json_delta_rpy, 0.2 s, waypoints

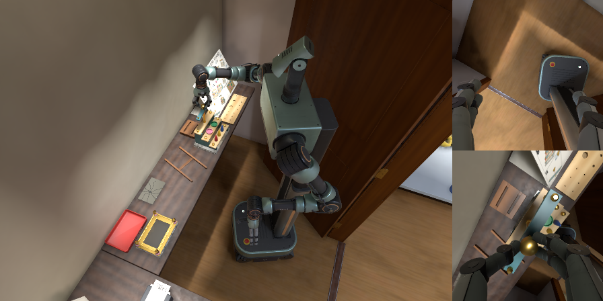R 404 -399 288, 0 -1 -100, -99 -14 0, 16, tips 0 -17 144, 12 15 146, -12 17 146. L 187 281 73, 0 9 -100, 3 -100 -9, 126, tips 0 75 145, 12 -74 147, -12 -74 147. Base. Camera 370 817 1513, -5 -58 -81, -100 7 1

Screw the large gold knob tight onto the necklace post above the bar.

{"right": {"position": {"x": 0.2, "y": -0.8, "z": 9.8}, "grip": 0.01, "thumb": {"thumb_x": 0.0, "thumb_y": 14.2, "thumb_z": -6.1}, "index": {"index_x": 0.0, "index_y": -10.4, "index_z": -3.5}, "middle": {"middle_x": 0.0, "middle_y": -10.9, "middle_z": -4.7}}, "left": {"position": {"x": -0.1, "y": -0.3, "z": 0.3}, "rotation": {"roll": 0.5, "pitch": -0.4, "yaw": 0.1}}, "base": {"forward": -0.4, "left": -0.1, "turn_left": 0.0}}
